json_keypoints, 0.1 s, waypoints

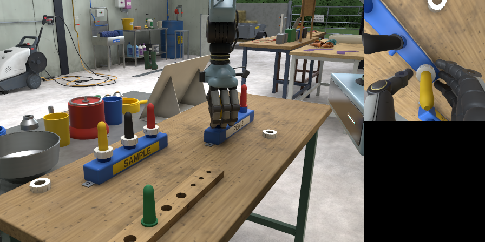R 473 -254 77, 0 -1 -100, -46 89 0, 63, tips 0 -40 176, 30 35 177, 0 46 179, -30 37 177. Base. Camera 349 837 425, 21 -93 -31, -98 -22 0
{"arm": {"points": [473.9, -253.4, 196.8, 492.7, -291.1, 77.0, 454.2, -217.5, 76.6], "thumb": [0.0, -40.0, 176.0], "index": [30.3, 34.6, 177.4], "middle": [0.0, 46.3, 178.8], "ring": [-30.3, 37.2, 177.5]}, "base": [0.0, 0.0, 0.000]}

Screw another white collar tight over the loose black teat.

{"arm": {"points": [473.5, -253.5, 201.3, 493.4, -293.4, 81.4, 452.3, -215.2, 81.1], "thumb": [0.0, -44.2, 176.0], "index": [30.3, 42.6, 178.3], "middle": [0.0, 48.7, 178.3], "ring": [-30.3, 41.6, 177.8]}, "base": [-0.8, 0.0, 0.001]}
